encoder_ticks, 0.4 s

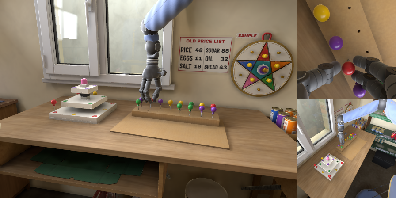R joints 107 40 -124 90 -67 13 -7, 838 -340 936, -1 0 -100, -83 55 1, 20, tips 0 -21 177, 15 21 178, -15 20 178. Torso joints 740. Base. Camera -104 -498 1196, 95 17 -26, 19 -98 2
3262,2499,633,3073,1289,2194,1964,20,0,-21,177,15,21,178,-15,20,178,740,0,0,2048

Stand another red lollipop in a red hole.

3262,2499,633,3073,1289,2194,1964,0,0,-16,175,15,17,178,-15,15,177,740,0,0,2048
